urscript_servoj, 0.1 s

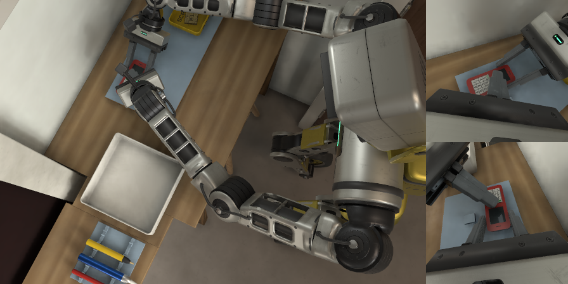R joints 50 23 -24 49 -102 78 -74, 610 -183 35, 23 70 -67, 95 -31 0, 48. L joints 56 -10 -49 47 -135 47 -15, 616 -151 56, 46 -59 -66, -79 -61 0, 0. Torso joints 406. Base. Camera 319 264 1168, 4 -23 -97, -99 -16 -1
servoj([0.8717, 0.3956, -0.4270, 0.8585, -1.7776, 1.3581, -1.2863]) # right
rq_move(143) # right
servoj([0.9737, -0.1744, -0.8478, 0.8279, -2.3565, 0.8226, -0.2590]) # left
rq_move(255) # left
set_torso([0.406])
set_base([0.000, 0.000, 0.0000])

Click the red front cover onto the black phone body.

servoj([0.8759, 0.3970, -0.4301, 0.8618, -1.7794, 1.3638, -1.2808]) # right
rq_move(167) # right
servoj([0.9115, -0.0450, -0.8567, 1.1055, -2.3910, 0.9416, -0.1525]) # left
